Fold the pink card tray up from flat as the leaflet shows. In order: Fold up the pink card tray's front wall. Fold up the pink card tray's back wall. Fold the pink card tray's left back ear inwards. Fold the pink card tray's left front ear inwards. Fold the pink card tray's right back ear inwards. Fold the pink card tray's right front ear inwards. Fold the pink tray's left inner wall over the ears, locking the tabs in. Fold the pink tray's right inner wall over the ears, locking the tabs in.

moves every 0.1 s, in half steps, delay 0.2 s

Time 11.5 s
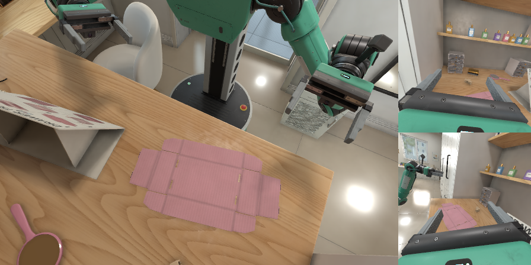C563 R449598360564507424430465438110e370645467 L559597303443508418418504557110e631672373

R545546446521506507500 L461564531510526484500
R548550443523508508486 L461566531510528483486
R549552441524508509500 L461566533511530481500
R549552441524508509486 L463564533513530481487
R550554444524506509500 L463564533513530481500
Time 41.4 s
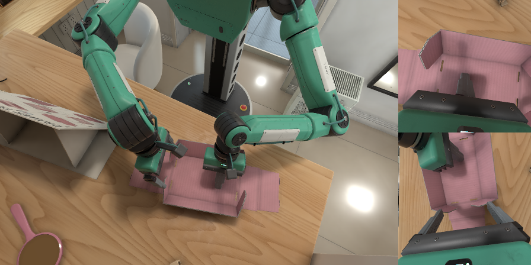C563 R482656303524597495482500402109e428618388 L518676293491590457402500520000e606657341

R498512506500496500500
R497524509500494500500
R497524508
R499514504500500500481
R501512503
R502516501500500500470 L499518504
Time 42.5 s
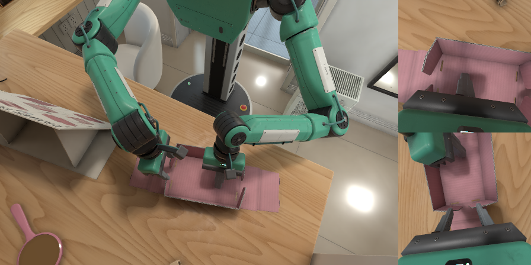C563 R482662304524597496484500401048e426621388 L517673293491591459402500521000e605655340

R501528504 L581458493
R501526504 L603488490500500500500
L604506488499500497500
L600522487498500495500
L596530486494498492500
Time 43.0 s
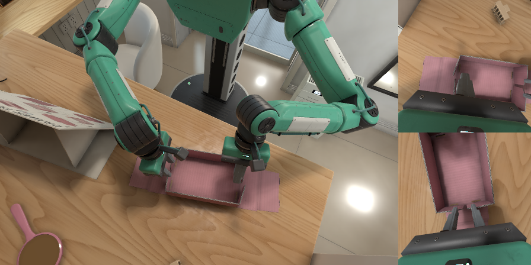C563 R482664304524597495482499402032e426622389 L532657292491590458402500521000e619640339

L596538486493498489500
L592544486492498487500
L583550487492498487500
L565550489495498490500
L538546494498498495500
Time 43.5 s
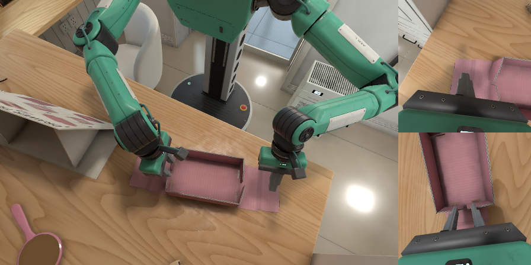C563 R482664304524597494482499402032e426623389 L558666288499589454402509519000e641631353

L511540498
L493526502
L485512505
L478508507
L475508506
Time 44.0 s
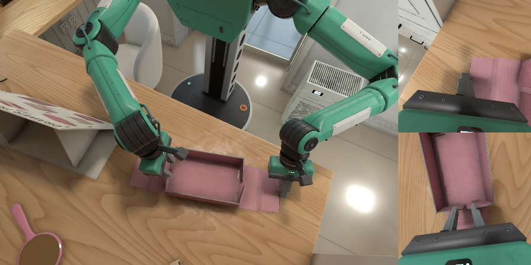C563 R482664304524597494482499402032e426623389 L567676286504587452403514518000e646628358

L477508505502502501500
L479508505
hold
hold
R502528505 L488504504
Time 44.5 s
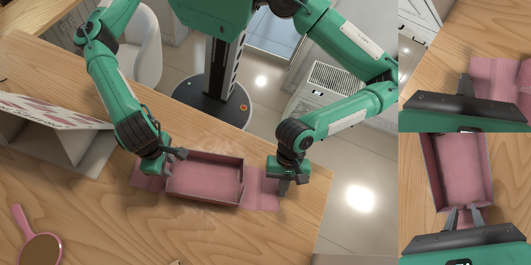C563 R482664304524597495482499402032e426623389 L566676286506587451403516517000e644630357

R502530505 L492498504
R501530504 L492490504503502510500
L490482503503502514500
L488474504502502518500
L483472505502502518500
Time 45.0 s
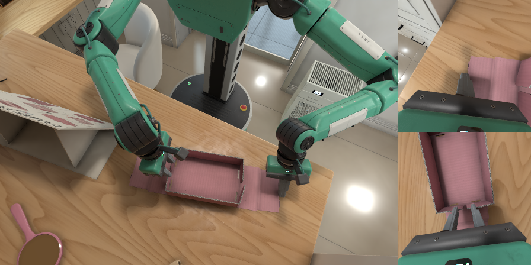C563 R482664304524597494482499402031e426623389 L566676286504587452403514518000e645629357

L476466506503500516500
L472464507503500514500
L466464507
L463470508501502509500
L461482507503502520500
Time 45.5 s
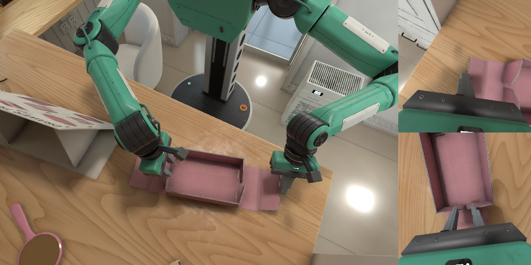C563 R482664304524597494482499402031e426623389 L563668287494588453402502517000e647625358

L461494507506502532500
L460508505507500534500
L461518501506500530500
L472528496505502521500
L486534491502502511500
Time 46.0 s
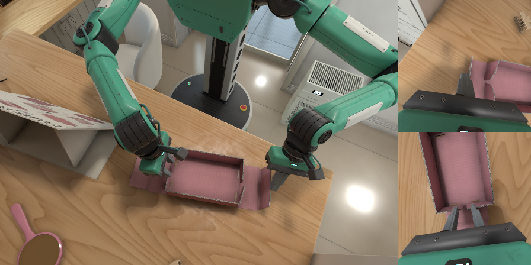C563 R482664304524597494482499402031e426623389 L555665288477587456403483517000e647625359

L494526492501500504500
L492508497
L485488501
L478472503
L473464503
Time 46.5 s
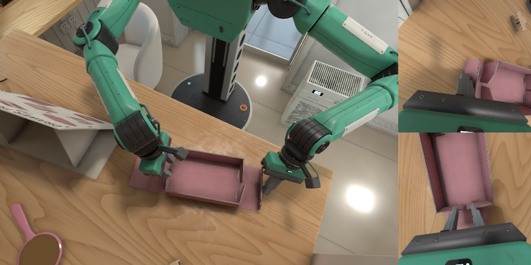C563 R482664304524597494482499402031e426623389 L551670287468585458405473517000e647627359

L469466504499500502510
L464472506499500502509
L459478507500500500519
L457488508e467522473
L455494507498500499515
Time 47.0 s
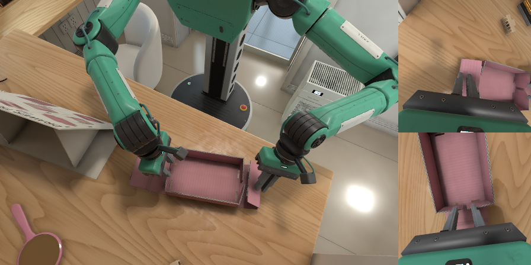C563 R482664304524597494482498402032e426623389 L545663288468585458405472517007e643631355

L455500507
L457506506
L466510505495500490500
L477514500490498480504
L486516491485498476500
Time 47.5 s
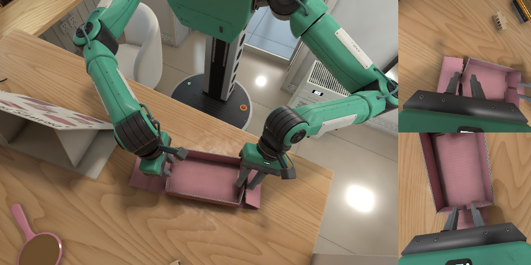C563 R482664304524597494482499402031e426623389 L534662290468585458405473517029e634637349

L493522483483498475500
R501524504 L500528481485500476500
R502520505 L502536477487500476504
R504516501 L503544473489500477500
R503512499 L503550473490500480471
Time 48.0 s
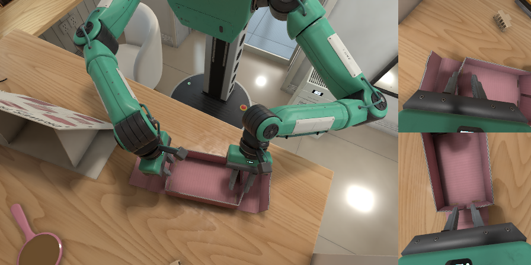C563 R482664304524597495482499402030e426623389 L531665288486584447402495518032e624642343

L501550479496502488500
L497550486503502499500
hold
hold
L493558491502504511500
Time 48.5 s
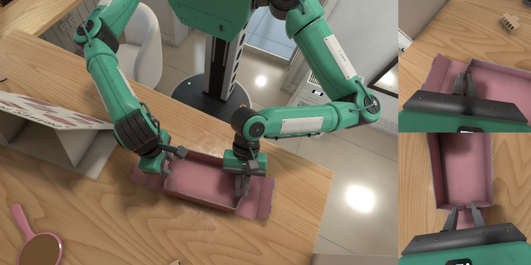C563 R482664305523597495482500402033e427622389 L533666284500578438402513516008e620643341

L493564489500504517500
L494572487500504519500
L495578485500504519500
R499506491 L499508491502500501504
L499508491506498494500
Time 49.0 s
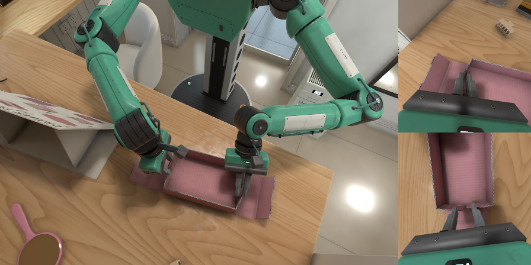C563 R482664305524597495482499402034e427622389 L533666285494574433402507516008e624643344

L498508489504500499497
hold
hold
L501510503
L501508503
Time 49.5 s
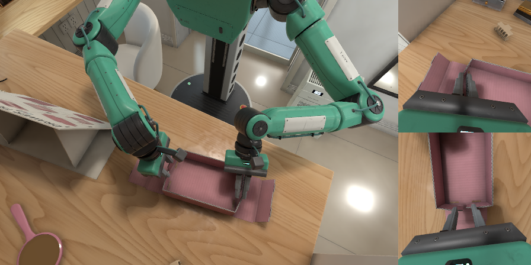C563 R481664303524597496482500402034e426622388 L532666283493573432402506517008e624643343

L503486503513504500500
L508458503523508500503
L534448499529512502503
R502504505500500500506 L566460500530514500490
R502502505 L593480495525512502500
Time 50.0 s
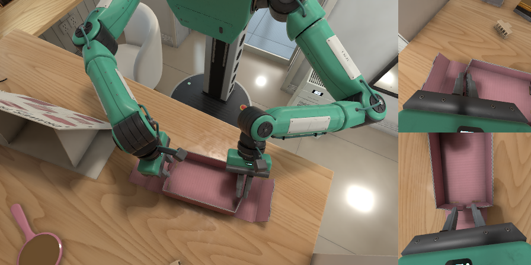C563 R481664303524597495482500402034e426622389 L533662283492579439402505520010e624641343

R502504505500500500508 L601492490519508507500
R501502504 L590512485513504507500
R501504504 L562534486506502506500
L525540494502500505500
L492530504501500504500
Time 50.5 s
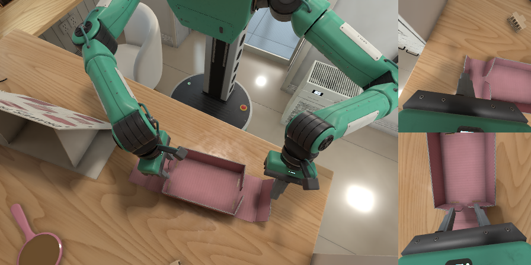C563 R482662304524597495482500402047e426621389 L555658281484589457404496529000e641628352

R499510504 L469520510502500513500
R499514504 L461516514506500524500
R501520504 L468520512510500525500
R500524506 L478530507512500515500
R500528506 L488540504510502501500
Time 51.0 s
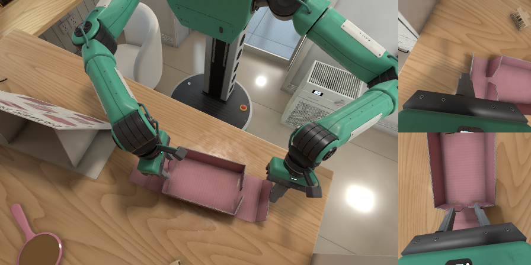C563 R482663304524597495482500402047e426622389 L553666281474588460405485529000e644628356

R500532506 L497550508510504491500
R502532507 L497542508508504488500
L492530510507502492500
L489516507
hold
